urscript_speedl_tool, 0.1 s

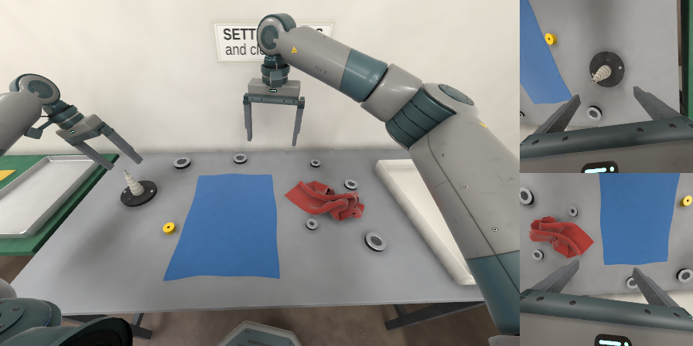R 38 310 489, 0 100 0, -98 0 18, 128. L -474 407 486, 32 94 6, -94 31 12, 128. Base. Camera 1348, 0 68 73, 100 0 0

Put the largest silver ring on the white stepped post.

speedl(in_tool([0.000, 0.000, 0.000, 0.00, 0.00, 0.00]), a=5) # right
rq_move(0) # right
speedl(in_tool([-0.111, -0.080, 0.032, 0.09, 0.02, 0.09]), a=5) # left
rq_move(0) # left
set_base([0.000, 0.000, 0.00])
